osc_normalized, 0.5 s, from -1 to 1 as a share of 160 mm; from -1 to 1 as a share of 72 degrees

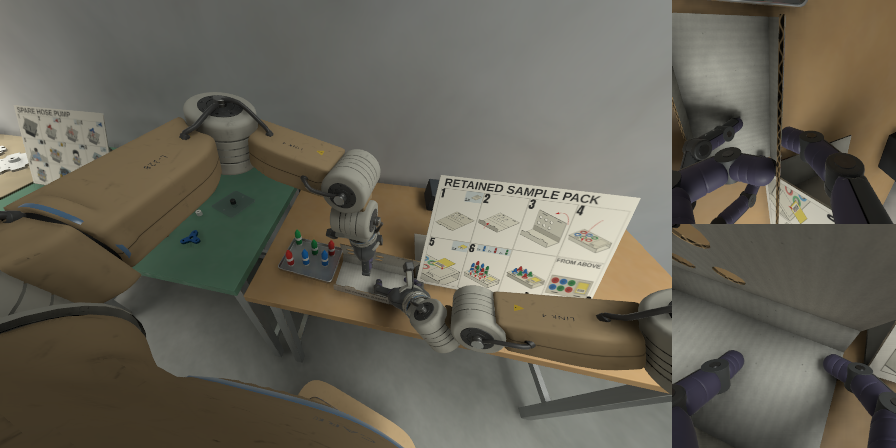R 458 37 16, 65 38 -66, 51 -86 0, 63, tips 0 -40 146, 0 39 147. L 457 112 104, 44 -8 -90, 88 23 41, 0, tips 0 4 148, 0 -13 109. Base. Camera 93 36 576, 63 31 -71, 44 -90 0

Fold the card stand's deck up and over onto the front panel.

[0.000, 0.000, 0.000, 0.000, 0.000, 0.000, 0.00, 0.000, 0.007, 0.001, 0.000, 0.000, 0.000, 0.115, 0.019, 0.017, -0.010, 0.043, -0.010, 1.00, 0.000, -0.022, -0.016, 0.000, 0.006, -0.001, 0.000, 0.000, 0.000]
